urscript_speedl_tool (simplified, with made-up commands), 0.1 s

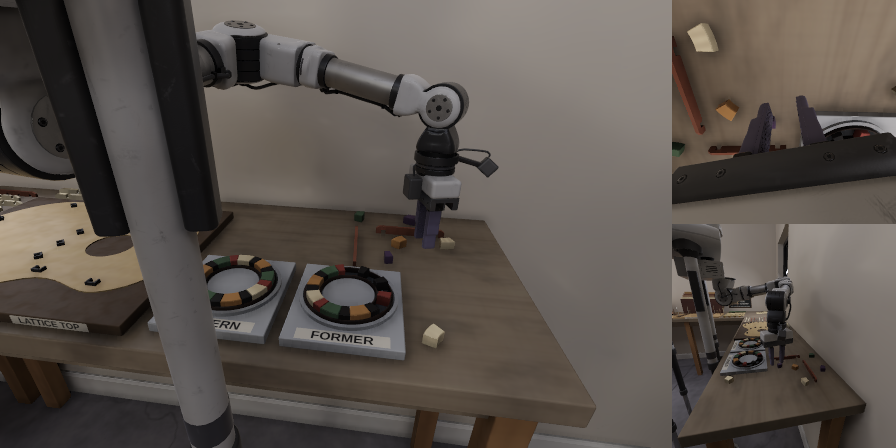R 165 288 551, 0 100 -1, 13 -1 -99, 29. Base. Camera 1220, 1 44 90, 100 -2 0

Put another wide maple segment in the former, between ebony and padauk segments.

speedl(in_tool([0.179, -0.177, 0.001, -0.03, 0.01, 0.11]), a=5)
rq_move(187)
set_base([0.000, 0.000, 0.00])
